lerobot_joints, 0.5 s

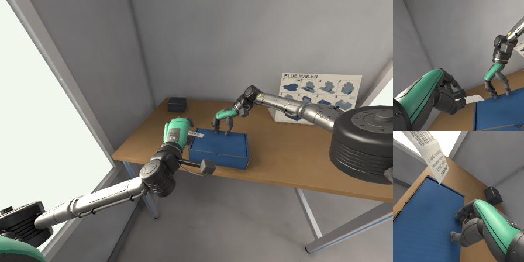R joints 98 7 -112 35 -38 58 119, 645 -4 92, 0 1 -100, 25 97 1, 32, tips 15 22 124, 21 69 126, 4 69 125, -13 70 121, -28 72 109. L joints 31 47 -50 140 -29 -73 80, 488 106 202, 79 -11 -61, -62 -14 -77, 11, tips 15 -28 124, 15 -65 125, 7 -43 74, -10 -40 66, -22 -39 60. Torso joints 272. Base. Camera 129 17 480, 78 15 -60, 18 -98 -2
{"right_j1.pos": 98.1, "right_j2.pos": 6.9, "right_j3.pos": -112.2, "right_j4.pos": 35.4, "right_j5.pos": -37.6, "right_j6.pos": 57.9, "right_j7.pos": 118.5, "right_grip.pos": 33, "right_thumb_x.pos": 14.9, "right_thumb_y.pos": 22.1, "right_thumb_z.pos": 124.5, "right_index_x.pos": 21.1, "right_index_y.pos": 69.2, "right_index_z.pos": 125.6, "right_middle_x.pos": 4.0, "right_middle_y.pos": 69.1, "right_middle_z.pos": 125.2, "right_ring_x.pos": -12.7, "right_ring_y.pos": 70.2, "right_ring_z.pos": 121.3, "right_little_x.pos": -27.6, "right_little_y.pos": 71.8, "right_little_z.pos": 109.3, "left_j1.pos": 31.2, "left_j2.pos": 46.8, "left_j3.pos": -49.9, "left_j4.pos": 140.1, "left_j5.pos": -29.3, "left_j6.pos": -72.8, "left_j7.pos": 79.9, "left_grip.pos": 12, "left_thumb_x.pos": 14.7, "left_thumb_y.pos": -28.1, "left_thumb_z.pos": 123.8, "left_index_x.pos": 15.3, "left_index_y.pos": -65.1, "left_index_z.pos": 125.0, "left_middle_x.pos": 6.5, "left_middle_y.pos": -43.4, "left_middle_z.pos": 74.2, "left_ring_x.pos": -9.8, "left_ring_y.pos": -40.0, "left_ring_z.pos": 66.3, "left_little_x.pos": -21.7, "left_little_y.pos": -39.2, "left_little_z.pos": 59.7, "t1.pos": 272.1, "forward.pos": 0.0, "left.pos": 0.0, "turn_left.pos": 0.0}

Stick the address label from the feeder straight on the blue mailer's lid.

{"right_j1.pos": 97.2, "right_j2.pos": 6.2, "right_j3.pos": -112.3, "right_j4.pos": 33.9, "right_j5.pos": -37.6, "right_j6.pos": 58.5, "right_j7.pos": 118.0, "right_grip.pos": 37, "right_thumb_x.pos": 15.0, "right_thumb_y.pos": 20.3, "right_thumb_z.pos": 124.5, "right_index_x.pos": 21.1, "right_index_y.pos": 72.1, "right_index_z.pos": 126.2, "right_middle_x.pos": 4.0, "right_middle_y.pos": 70.1, "right_middle_z.pos": 126.8, "right_ring_x.pos": -12.7, "right_ring_y.pos": 70.1, "right_ring_z.pos": 121.3, "right_little_x.pos": -28.0, "right_little_y.pos": 72.5, "right_little_z.pos": 109.2, "left_j1.pos": 31.4, "left_j2.pos": 46.7, "left_j3.pos": -49.9, "left_j4.pos": 139.8, "left_j5.pos": -29.2, "left_j6.pos": -72.8, "left_j7.pos": 79.8, "left_grip.pos": 13, "left_thumb_x.pos": 15.7, "left_thumb_y.pos": -26.9, "left_thumb_z.pos": 124.7, "left_index_x.pos": 14.9, "left_index_y.pos": -64.6, "left_index_z.pos": 125.0, "left_middle_x.pos": 6.4, "left_middle_y.pos": -43.7, "left_middle_z.pos": 73.7, "left_ring_x.pos": -9.9, "left_ring_y.pos": -40.1, "left_ring_z.pos": 66.0, "left_little_x.pos": -21.5, "left_little_y.pos": -39.1, "left_little_z.pos": 59.7, "t1.pos": 271.8, "forward.pos": 0.0, "left.pos": 0.0, "turn_left.pos": 0.0}
